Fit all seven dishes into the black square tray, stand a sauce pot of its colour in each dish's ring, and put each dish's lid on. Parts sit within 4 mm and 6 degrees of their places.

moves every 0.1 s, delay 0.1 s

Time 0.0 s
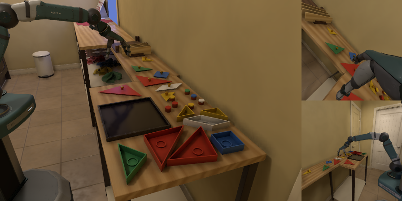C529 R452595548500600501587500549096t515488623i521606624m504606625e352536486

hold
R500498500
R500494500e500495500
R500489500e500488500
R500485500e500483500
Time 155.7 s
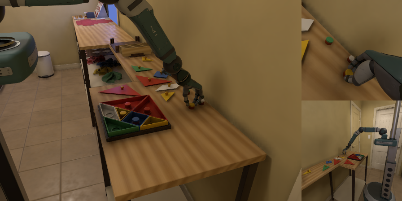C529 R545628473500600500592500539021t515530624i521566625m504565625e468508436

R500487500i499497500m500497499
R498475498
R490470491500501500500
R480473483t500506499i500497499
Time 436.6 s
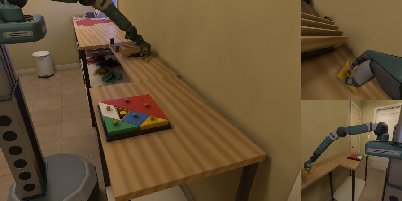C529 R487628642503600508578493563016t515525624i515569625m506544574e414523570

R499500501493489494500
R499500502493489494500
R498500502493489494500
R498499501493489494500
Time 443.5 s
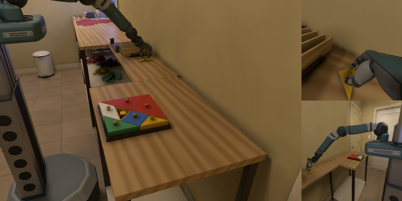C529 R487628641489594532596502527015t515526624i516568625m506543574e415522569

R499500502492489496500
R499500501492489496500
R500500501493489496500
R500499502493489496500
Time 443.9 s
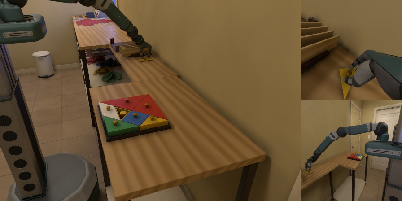C529 R487628641490598519591500542015t515526624i516568625m506543574e415524569

R499500502493489496500
R499499502493489496500
R499500501493489496500
R499500501494489496500
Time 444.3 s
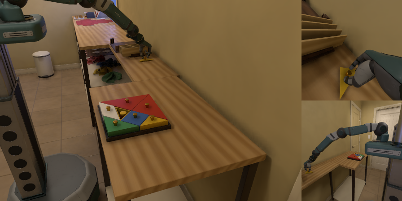C529 R487628642495600506581500559015t515526624i516568625m506543574e414526570

R499500501493489496500
R500499502493489496500
R499500502493489496500
R499500501494489496500
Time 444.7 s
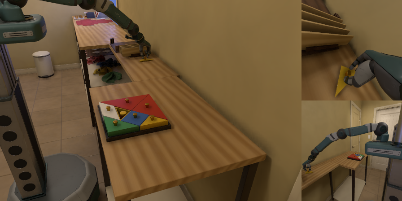C529 R487628642502600495570502572015t515526624i516568625m506543574e413529571

R499500501494490497500
R499500501495492498500
hold
hold
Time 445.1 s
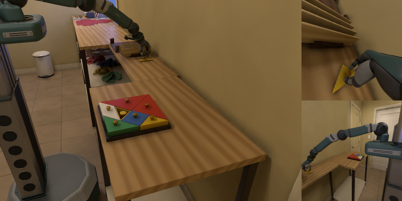C529 R487628642506599489561505579015t515526624i516568625m506543574e412531571

R500500500500500500500
hold
hold
Rt500504500i499496500
hold
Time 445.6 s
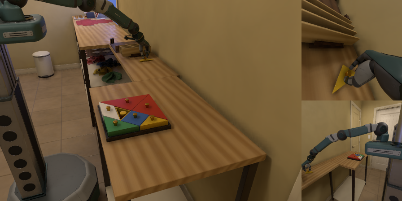C529 R487628642506599489561505579015t515526624i516568625m506543574e412531571

Ri500496500
Rt500503500i501495500
Rt500503500
Ri500495500
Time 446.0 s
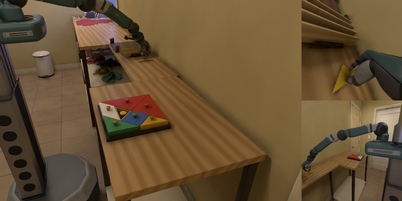C529 R487628642506599489561505579008t515530624i516563625m506543574e412531571

Rt500503500i500495500
Rt500501500i500497499
Rt500506499i501494498m500500498
R500500499t501509497i502492497m500500497
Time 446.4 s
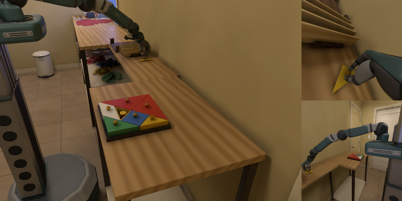C529 R487628642506599489561505579006t515531624i516560626m506543574e412531571

Rm500500497
Rt501510497i501491497m500500497
Rm500500497
Rm500500497
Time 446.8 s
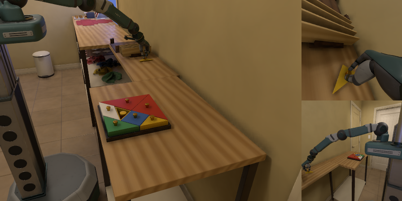C529 R487628642506599489561505579004t515532624i516560625m507543571e412530571

Rm500500497
R500493500
R500480500m500500497
R500468499
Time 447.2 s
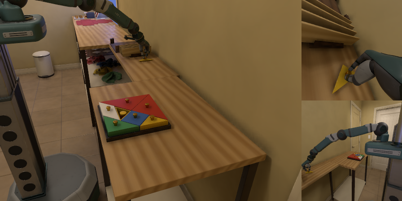C529 R487627642506599489561505579005t515532624i516560625m507544568e413529571

R500463498m500500497
R499466488500502500500
R497475471500504501500
R496484457501507501500m500501498
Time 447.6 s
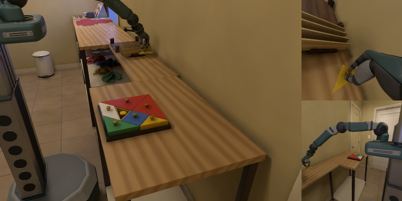C529 R487613640506599489562505578005t515532624i516560625m507544564e413511571

R495493450501509502500
R495499446501509502500
R496501445501509501500
R495501445501510502500
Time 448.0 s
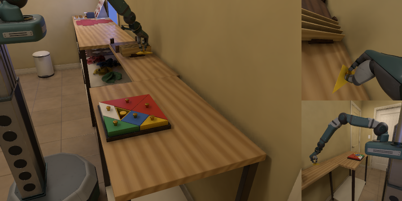C529 R484609616503600491572504569005t515532624i516560625m507545563e416490561

R495500444501510502500
R496500444501510501500
R496501445501511501500
R496501444501511502500
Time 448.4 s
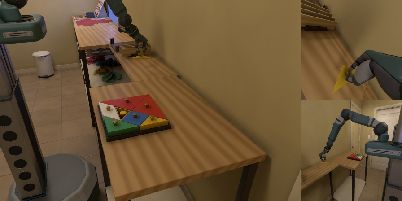C529 R482609595501600493581503559005t515532624i516560625m507545562e417483553

R496501444501512502500
R496500444501512501500
R496500444501512501500
R495500443501513501500
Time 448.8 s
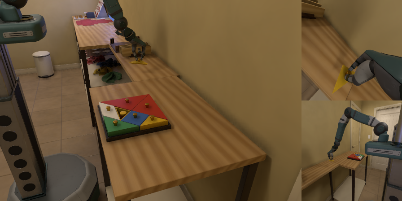C529 R480609572498600495590504543005t515532624i516560625m507545562e419477543

R495500443501513501500
R496500443501514501500
R496501443501514501500
R495501443501514500500
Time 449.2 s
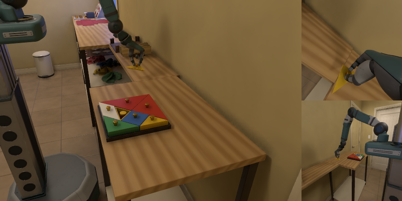C529 R478609545496600499598504521005t515532624i516560625m507545562e421473527

R495500443501514500500
R495500443501515500500
R494500442502515500500
R495500442501515500500
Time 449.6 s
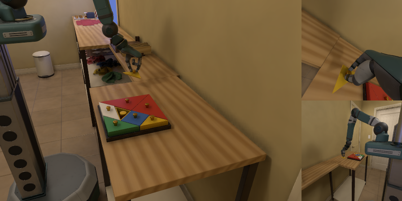C529 R476609521496600502600504499005t515532624i516560625m507545562e422471514

R494500442501515500500
R494500443501515500500
R494500443501515500500
R494500442502516500500
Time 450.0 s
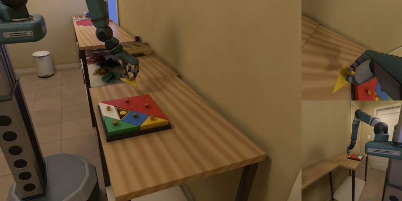C529 R474609497497600506597504477005t515532624i516560625m507545562e420471500

R494500443501515500500
R494500443501515499500
R493501443501515499500
R493501444501514500500
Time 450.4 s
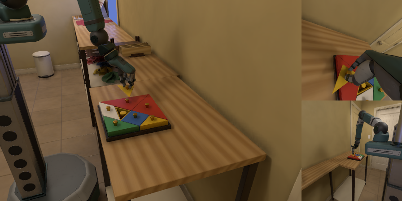C529 R472609473500600509589505455005t515532624i516560625m507545562e417473486

R493500447501513500500
R494499454501511499500
R495500465500508499500
R496500478500505500500
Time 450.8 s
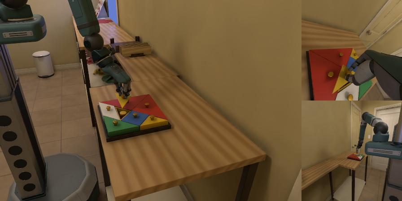C529 R470609453502599511579505439005t515532624i516560625m507545562e414475477

R498500489
hold
hold
hold
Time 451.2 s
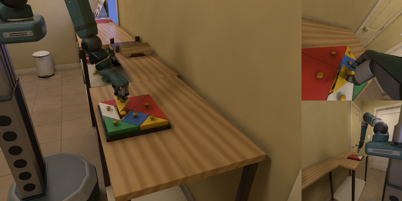C529 R469610448502599511577505437005t515532624i516560625m507545562e414475476

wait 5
R500502500499500499500
R500505501499500498500
R500509501499500498500
R500512500499500498500t500509498
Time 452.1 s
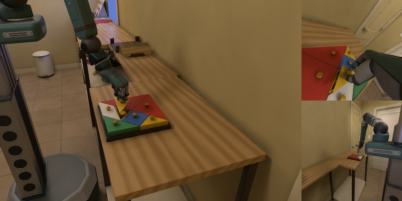C529 R469611449504599510578503437005t515532624i516560625m507545562e415477475

R500512500
R500509500
R500507500
R500505500
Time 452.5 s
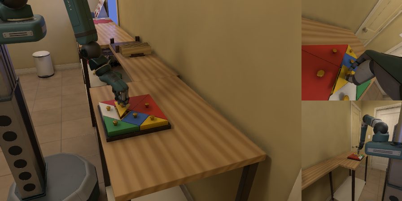C529 R469616449505599509578502437005t515532624i516560625m507545562e416481474

R500504500
R500503500
R500502499
R499501497
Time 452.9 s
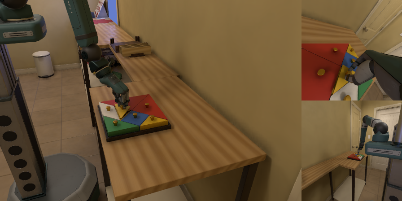C529 R469617449505599509578502437005t515532624i516560625m507545562e417482474

R499500496500501500500
R500500497
R501502499
R501504501
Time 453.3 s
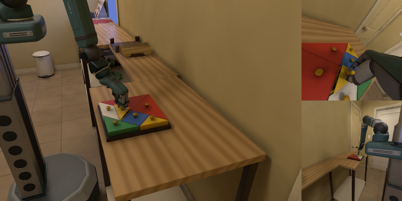C529 R469618447505599509577502436005t515532624i516560625m507545562e417483473

R501504501
R501504501500499500500
R500504502
R500505503
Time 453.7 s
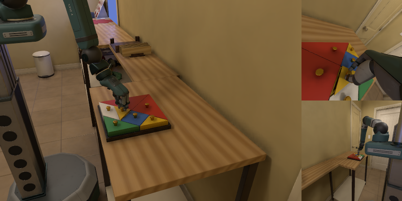C529 R470619448505599509577502437005t515532624i516560625m507545562e417484473

R500505503
R500505503
hold
hold
R499504502
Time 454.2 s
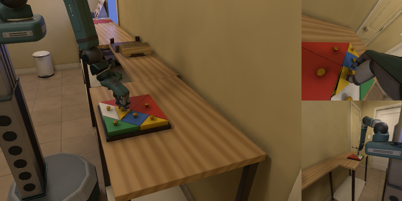C529 R470620448506599509578501437005t514532624i516560625m507545562e418484473

hold
Rt502507498i501494498
Rt500502500i500498500
Rt500499500i500501500
Rt500496500i500503500
Rt500494500i500505500
Rt501492500i500507500m500499505
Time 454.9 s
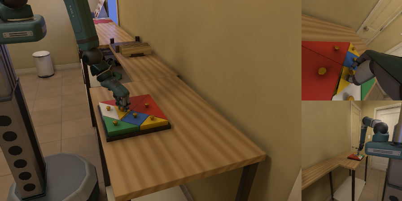C529 R470621449505599509578502437008t514531624i516562625m507545562e418485473

Rt501493500m500499504
Rm500499509
Rt501497500
Rm499500506
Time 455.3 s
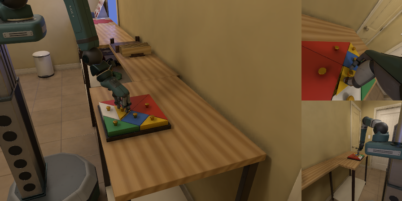C529 R470621449505599510578502437017t515524624i516569625m507543570e418485473

hold
Rt500501500
Rt500502500m500500501
R500499500t500503501
R501496499501500502500
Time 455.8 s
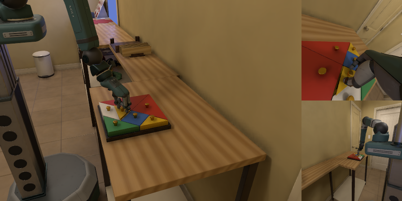C529 R470621449505599510578502437018t515524624i516569625m506543574e418485473

R502492499501500503500
R502494499501500502500
hold
Rt500500499
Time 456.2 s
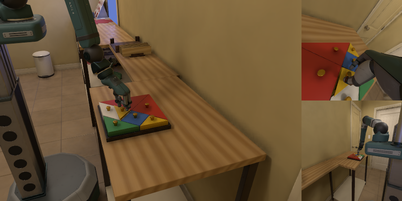C529 R470619448502599511578505437016t515526625i516569625m506543574e417483474

hold
R500499500t500506500i500495500
Rt500504500
Rt500504500i500495500
Rt500504500i500495500
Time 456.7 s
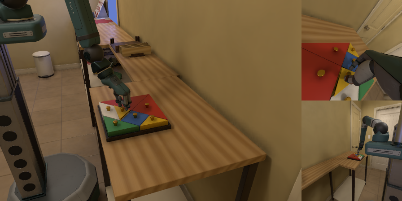C529 R470618448502599511578505437009t516530624i516564626m506543574e417483474

Ri500495500
Rt499504500i500495500
Rt499505500i500494500
Rt500502499i500497499
